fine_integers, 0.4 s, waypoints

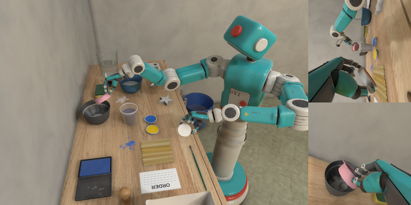R 488 -429 134, 50 0 -87, 39 -89 22, 0, tips 10 27 81, 16 35 83, 4 36 82, -7 28 37, -14 27 34. L 424 -88 80, 56 -32 -76, 3 93 -37, 27, tips 10 -5 82, 10 -55 83, 4 -30 42, -6 -27 37, -14 -26 34. Camera 944 151 618, -64 -48 -60, -60 80 -1
48755,-42904,13405,28450,6784,7635,0,960,2680,8144,1558,3488,8257,416,3553,8199,-707,2822,3684,-1431,2743,3402,42392,-8833,7970,-1139,25057,-4962,2740,1007,-518,8217,983,-5540,8291,400,-2956,4201,-641,-2707,3739,-1430,-2650,3403

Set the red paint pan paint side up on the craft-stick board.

48754,-42902,13409,28448,6787,7639,0,1414,5507,6335,1068,1626,7120,327,2183,7241,-720,2831,3651,-1397,2749,3417,45270,-10429,9466,-7496,27772,-7139,1200,1111,-1949,8046,1100,-4067,8107,402,-2958,4194,-654,-2629,3789,-1393,-2601,3448
